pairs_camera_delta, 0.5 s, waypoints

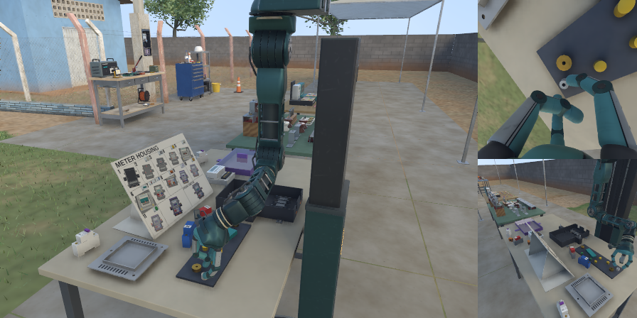R -105 306 917, -29 91 30, 95 24 20, 38, tips 0 29 106, 22 13 152, -22 13 152. Base. Camera 646, 0 -94 -34

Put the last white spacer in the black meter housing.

position x=+0 y=+17 z=+6 thumb thumb_x=+0 thumb_y=+0 thumb_z=+0 index index_x=+0 index_y=+0 index_z=+0 middle middle_x=+0 middle_y=+0 middle_z=+0 | base forward=+0 left=+0 turn_left=+0.0
